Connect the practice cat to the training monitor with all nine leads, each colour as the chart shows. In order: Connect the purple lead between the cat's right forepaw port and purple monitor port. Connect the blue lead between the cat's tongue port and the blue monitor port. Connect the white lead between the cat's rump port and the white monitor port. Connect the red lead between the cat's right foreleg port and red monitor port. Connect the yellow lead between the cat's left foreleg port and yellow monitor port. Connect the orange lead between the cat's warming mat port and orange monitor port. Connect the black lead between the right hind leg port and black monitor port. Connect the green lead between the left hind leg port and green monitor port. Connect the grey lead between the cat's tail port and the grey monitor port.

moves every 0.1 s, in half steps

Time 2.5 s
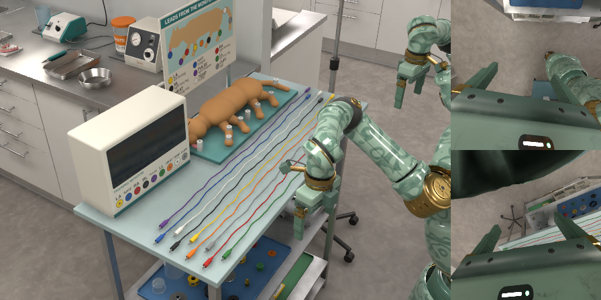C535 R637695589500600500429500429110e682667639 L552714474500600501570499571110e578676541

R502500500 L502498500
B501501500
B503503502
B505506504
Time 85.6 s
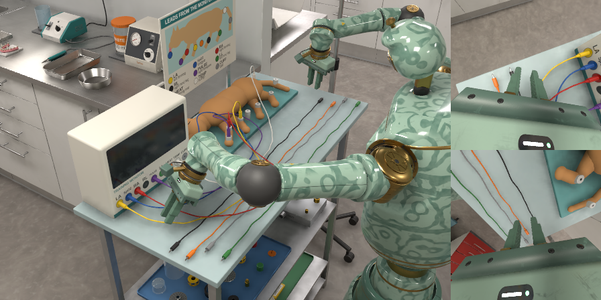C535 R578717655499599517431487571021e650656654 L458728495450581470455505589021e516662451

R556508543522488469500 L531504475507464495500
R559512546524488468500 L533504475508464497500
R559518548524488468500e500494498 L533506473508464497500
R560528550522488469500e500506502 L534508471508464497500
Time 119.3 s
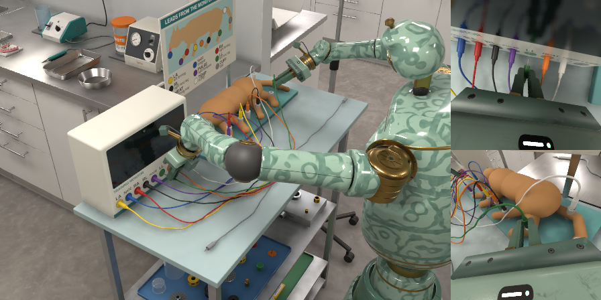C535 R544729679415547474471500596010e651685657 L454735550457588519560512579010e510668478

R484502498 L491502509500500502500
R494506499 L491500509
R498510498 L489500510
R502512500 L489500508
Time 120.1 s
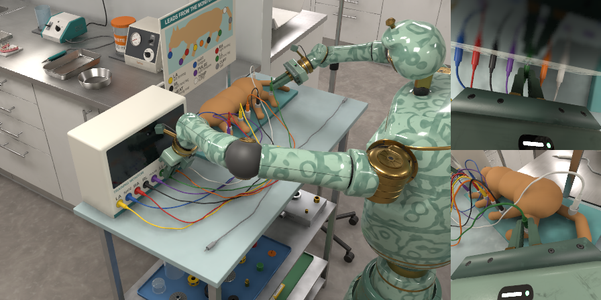C535 R542732679415546475471500596010e648687656 L451735553456588519560512579010e510670483

L498498500
hold
R502510500 L495498505
R502518500 L489498508
R500524500 L486498512
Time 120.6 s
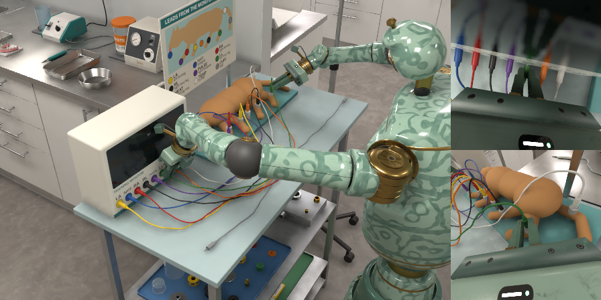C535 R542732679414545475472499596010e648688656 L451735553457588519560512579010e510670484

R500528500 L482500513
R500532500 L482500515
R500528500 L486500512
L485500510
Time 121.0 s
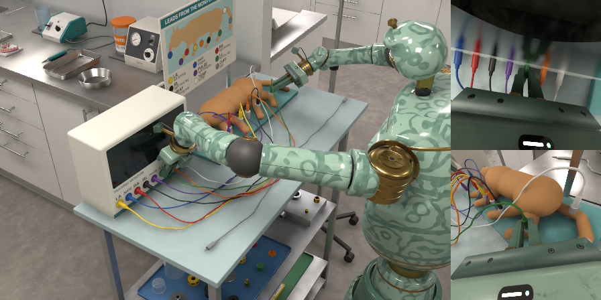C535 R542734679414544475472499596010e647689656 L450735554457589518559512579010e511671486

hold
hold
R500510500 L494500503
R500496500 L504500497
R500494500 L505500495
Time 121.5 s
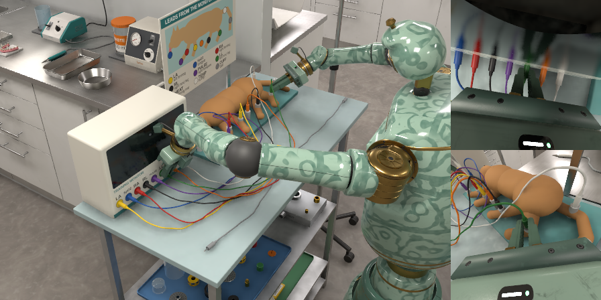C535 R542734679415546474471500596010e648688656 L450735554456588519559513579010e510670485

R502492500
hold
hold
R502498498500500500500
hold
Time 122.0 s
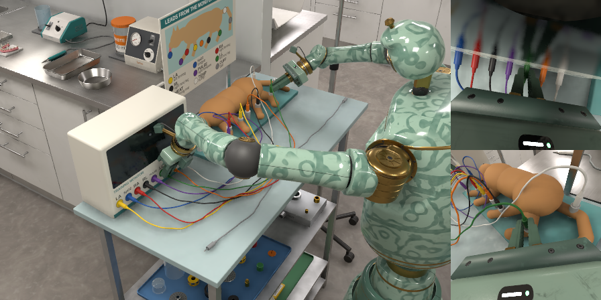C535 R542734679416547474471500596010e648688656 L450735554455587519559513579010e510670484

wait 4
R502498498
hold
R502498498500500500510 L506498497500500498511
hold
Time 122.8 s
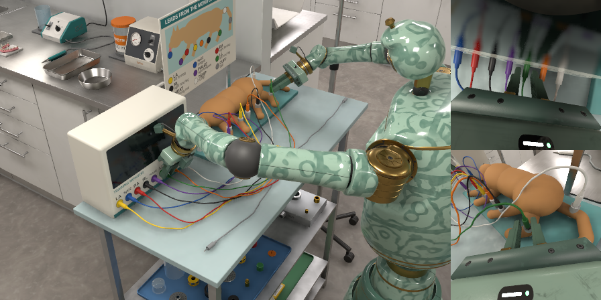C535 R542733679416547474471500596020e648688656 L450735554456588520560512579021e510670484

hold
hold
R504498501 L502498498
R517488506500500502500 L507486495
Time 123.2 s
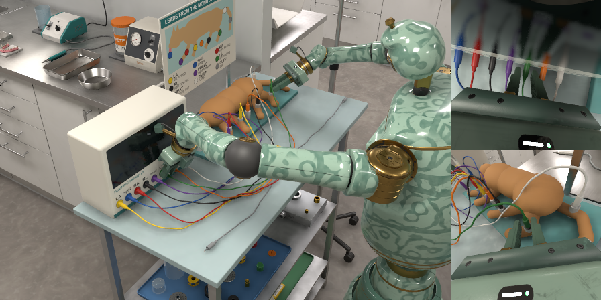C535 R542733679416547474471500596020e648688656 L450735554456588519560512579021e510670484

R533478507 L517472490500498500500
R550472499505498495500 L527464478500492502500
R561472489510494486500 L535466465500484502500
R566472483517490477500 L538474454502474500500
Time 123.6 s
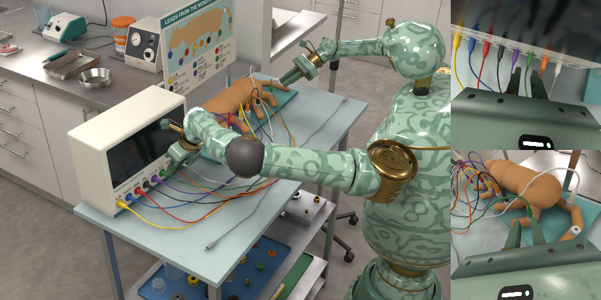C535 R553728678419553475469497595020e657683657 L457728548454587517553512584021e511664478

R567476485520488471500 L535482451502466500500
R563478489522488469500 L532488451502464500500
R559482492524488468500 L530492451500464500500
R556484494524488468500 L526496452500462500500
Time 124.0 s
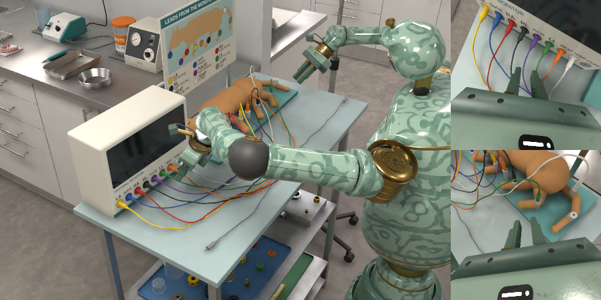C535 R566723676435573479460489591020e666675656 L463726538451587506530510595021e512660470

R554484496524488466500 L524496454502462500500
R552484497524488466500 L522496457502464502500
R552486497524488468500 L522498457502464502500
R552488499524490468500e505468493 L522500457502462500500
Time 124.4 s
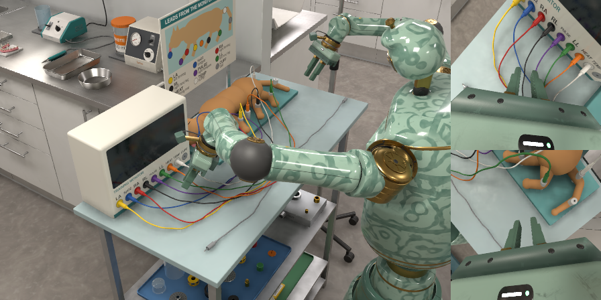C535 R577720676454588488449485585020e669670655 L468726529450587495503507600021e513658466

R551488501524490468500e499470496 L520500457500462500500
R549488501524488466500 L520502457500464500500
R549492503524488466500 L520502459502464500500
R549494503524488468500 L518502459502464500500
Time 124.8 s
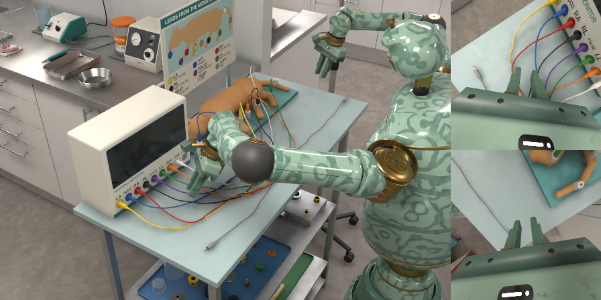C535 R587718676476597501439484578020e670664654 L472726521453587484476505597021e514657464

R551494505524488468500 L518502457502464502500
R551498507524488466500e500492498 L520502457500464502500
R551500507524488466500e498500500 L520504457502464500500
R551506507524490466500e498500500 L520506457502464500500
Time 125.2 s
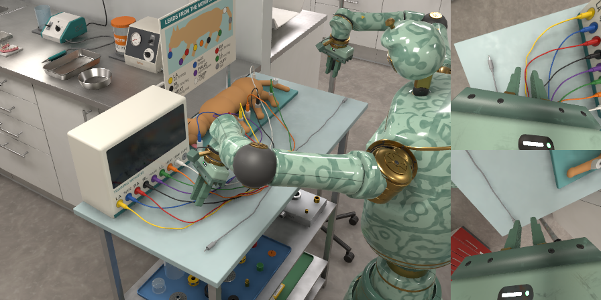C535 R596718677494599514430486570020e670663654 L476727513458587475455504589021e515657460

R552508509524490468500 L520504455502464502500
R550516511524488468500e498506502 L520506453500464500500
R548526511524488468500e498508502 L521508451502464500500
R544540512524488466500 L523512448502464500500
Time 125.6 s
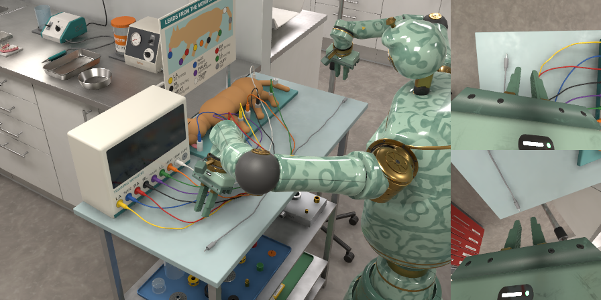C535 R608723680517593533421492561020e671664654 L481729501466588466430501572021e516658456

R538548511524490468500 L523516446502466500500
R527554506522490473500 L523520446500468502500
R521560503517492477500 L521524449500472502500
R510550503510496486500 L515524464500484500500
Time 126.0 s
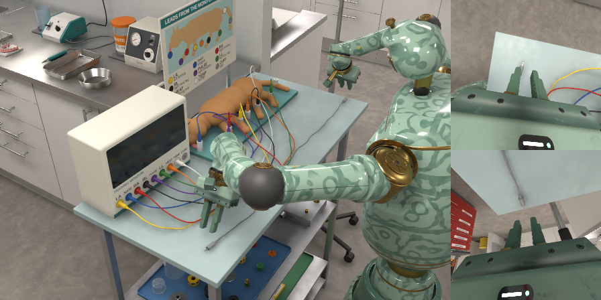C535 R613733681530584546417499556020e666665655 L485733492473588461418500557021e518662448

R504536501503498495500 L509522479
R500518500 L505512491
hold
hold
hold
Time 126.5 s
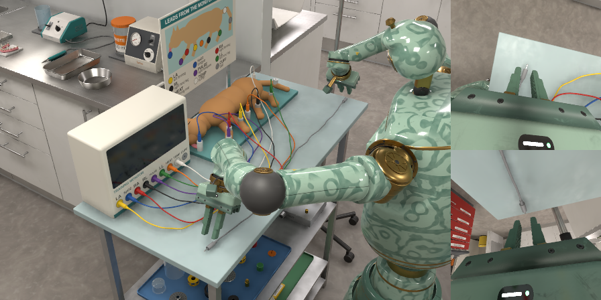C535 R614738681531582548416500555020e664666655 L486736489474588460416500555021e518663446

hold
R500516498 L503516504502514500500
R500532498500502500500 L503534508502526500500
R500538498 L503540506502520500500
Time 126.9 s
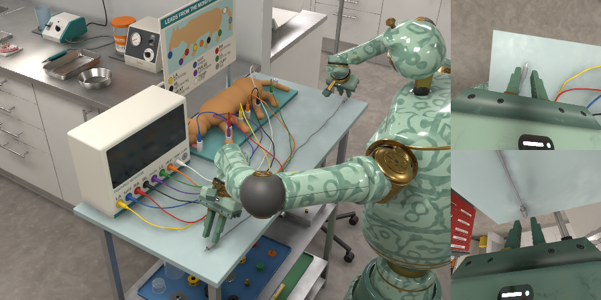C535 R614743681532582548417500556020e663668656 L486741490470588464423500564021e518665446

R500534500 L502534502502510500500
R500524500 L502526500
R500514498 L502516500
R500508498 L500508500
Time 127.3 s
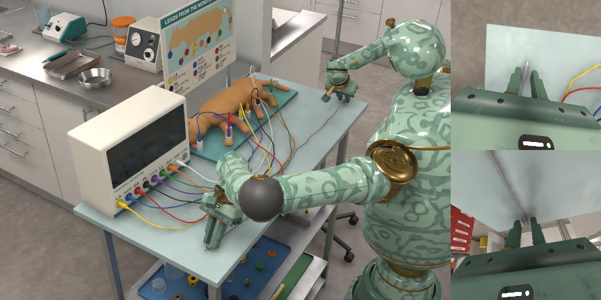C535 R613748681532582548417500556020e661670656 L486746490469588465424500566021e517668446

hold
R502500500
R502500500500500500479 L502500500500500500479
hold
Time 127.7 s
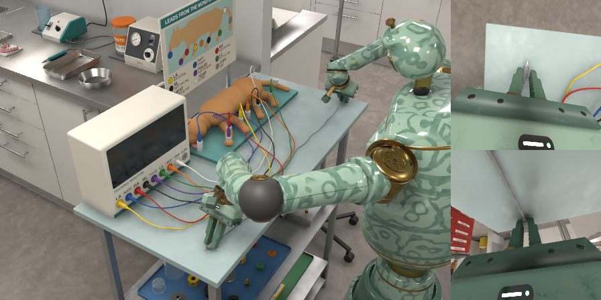C535 R614748681532582548417500556010e661670656 L486746490469588465424500565010e517668446

hold
hold
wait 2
R500484500 L500488500
R500466498 L500474502500502500500
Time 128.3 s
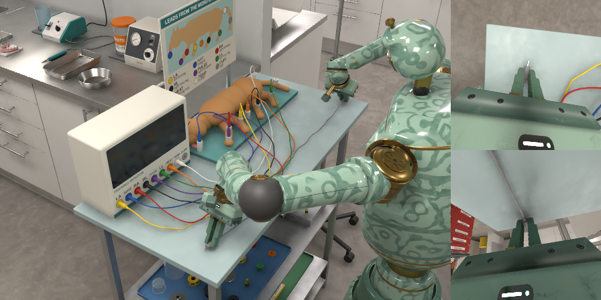C535 R613746681532582548417500555010e661670656 L486745490469588465425500566010e517667446

R497452494497504506500 L502464516500508500500
R493446493492508515500 L504462532500518500500
R487444496487514522500 L503466548500526500500
R481446497486516526500 L500474555500528500500
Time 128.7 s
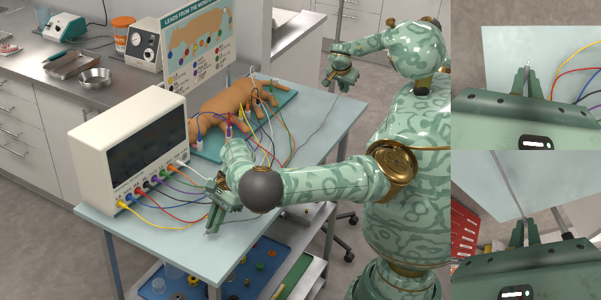C535 R612736680526587542420495560010e667667655 L487738496465588469433500574010e517664448

R478450499486516530500 L498480557500530500500
R476456501484516531500 L498484555502532500500
R474460504484518531500 L497488553502532500500
R473464506484518531500 L497490549502530500500
